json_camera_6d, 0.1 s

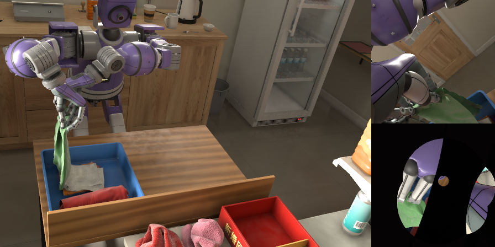R -358 3 1163, -25 93 28, 87 8 49, 0, tips 15 36 126, 22 51 126, 4 51 127, -13 47 121. L -389 -42 1228, -28 93 24, 85 13 52, 0, tips 13 -36 125, 20 -49 125, 4 -50 126, -12 -47 122. Base. Camera 927, 16 -84 -52
{"right": {"position": [-0.358, 0.003, 1.163], "rotation": [-0.435, -0.367, 0.823, 0.866, 0.080, 0.493], "gripper": 0.000, "thumb": [0.015, 0.036, 0.126], "index": [0.022, 0.051, 0.126], "middle": [0.004, 0.051, 0.127], "ring": [-0.013, 0.047, 0.121]}, "left": {"position": [-0.389, -0.042, 1.228], "rotation": [-0.450, -0.349, 0.822, 0.847, 0.126, 0.517], "gripper": 0.000, "thumb": [0.013, -0.036, 0.125], "index": [0.020, -0.049, 0.125], "middle": [0.004, -0.050, 0.126], "ring": [-0.012, -0.047, 0.122]}, "base": [0.000, 0.000, 0.000]}

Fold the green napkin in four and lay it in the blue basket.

{"right": {"position": [-0.352, 0.011, 1.168], "rotation": [-0.432, -0.379, 0.819, 0.869, 0.067, 0.490], "gripper": 0.000, "thumb": [0.017, 0.058, 0.118], "index": [0.020, 0.042, 0.122], "middle": [0.005, 0.044, 0.123], "ring": [-0.013, 0.047, 0.122]}, "left": {"position": [-0.382, -0.035, 1.233], "rotation": [-0.439, -0.364, 0.822, 0.855, 0.113, 0.506], "gripper": 0.000, "thumb": [0.017, -0.055, 0.119], "index": [0.020, -0.038, 0.121], "middle": [0.004, -0.045, 0.123], "ring": [-0.012, -0.047, 0.122]}, "base": [0.000, 0.000, 0.000]}
